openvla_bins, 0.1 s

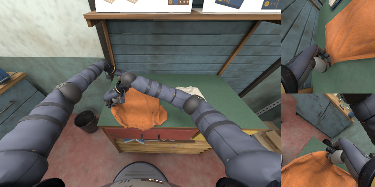R -162 76 560, -2 68 73, -100 -5 2, 0, tips 15 51 120, 23 58 126, 4 50 122, -12 50 122, -28 53 109. L -142 -96 785, 1 55 83, -96 23 -14, 0, tips 16 -44 121, 21 -58 124, 4 -58 124, -12 -56 122, -28 -58 109. Base. Head 0 47. Camera 1333, 0 -68 -73

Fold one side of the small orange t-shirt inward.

132 127 127 128 125 131 0 128 128 128 128 128 128 128 128 128 128 128 128 128 128 128 130 126 126 130 127 130 1 128 128 128 128 128 128 128 128 128 128 129 128 128 128 128 128 128 128 128 128
